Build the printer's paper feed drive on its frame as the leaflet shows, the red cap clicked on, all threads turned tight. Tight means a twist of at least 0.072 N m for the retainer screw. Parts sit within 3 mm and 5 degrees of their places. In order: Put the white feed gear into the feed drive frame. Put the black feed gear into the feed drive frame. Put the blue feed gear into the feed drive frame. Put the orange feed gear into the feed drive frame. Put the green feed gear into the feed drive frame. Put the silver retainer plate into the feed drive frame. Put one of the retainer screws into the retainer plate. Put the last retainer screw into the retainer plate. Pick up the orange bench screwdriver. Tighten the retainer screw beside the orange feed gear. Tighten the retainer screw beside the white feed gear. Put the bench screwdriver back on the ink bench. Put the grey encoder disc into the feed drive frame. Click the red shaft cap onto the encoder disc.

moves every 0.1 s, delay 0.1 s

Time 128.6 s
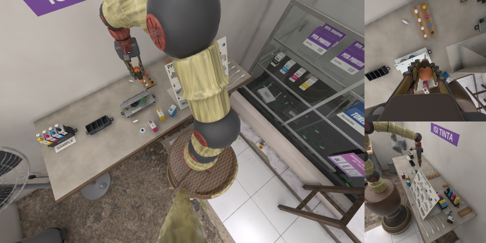C567 R437639380500600500600500505031e495532304

R498503500501563500500
R498503500500563501500
R499503500500563501500
R498503500501563500500
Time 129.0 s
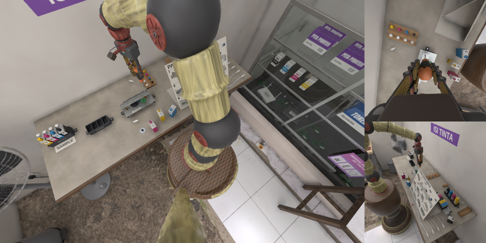C567 R437639380500600500567500426031e496532304

R498503500501563500500
R498503500501562500500
R499503500500562500500
R499503500500559500500
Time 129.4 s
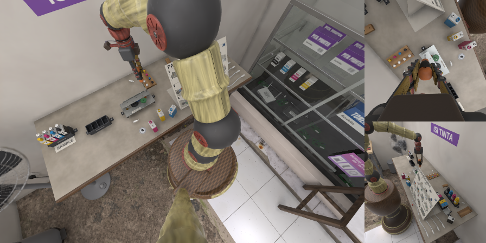C567 R437639380500600500487500401031e496532304

R498503499500539500500
R498503499
R498503499500503499500
hold
